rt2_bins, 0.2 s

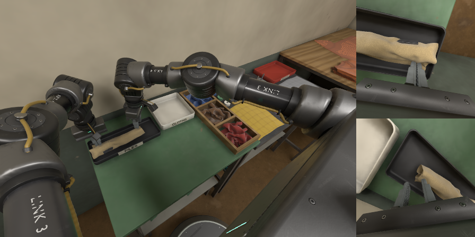R 644 13 50, 4 3 -100, -73 68 -1, 29. L 660 196 22, -1 0 -100, 10 99 0, 2. Base. Camera 161 175 615, 52 -43 -74, -60 -80 5

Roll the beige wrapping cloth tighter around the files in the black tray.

0 129 128 126 129 126 102 196 128 128 128 128 128 128 248 128 128 128
